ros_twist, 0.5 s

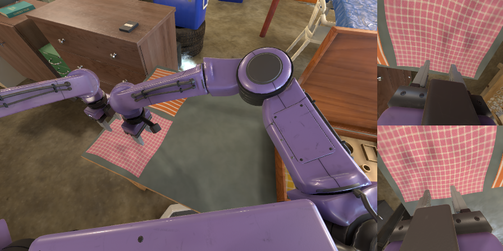R 428 126 56, -1 0 -100, 86 -51 -1, 50. L 504 255 56, 0 0 -100, -86 51 1, 50. Base. Camera 120 -8 583, 53 -7 -84, -12 -99 0

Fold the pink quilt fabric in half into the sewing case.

right_twist: {linear: {x: 0.000, y: 0.001, z: -0.003}, angular: {x: -0.01, y: -0.01, z: 0.00}}
right_gripper: {position: 0.050}
left_twist: {linear: {x: 0.001, y: 0.001, z: -0.003}, angular: {x: 0.00, y: 0.00, z: 0.00}}
left_gripper: {position: 0.050}
cmd_vel: {linear: {x: 0.000, y: 0.000}, angular: {z: 0.000}}
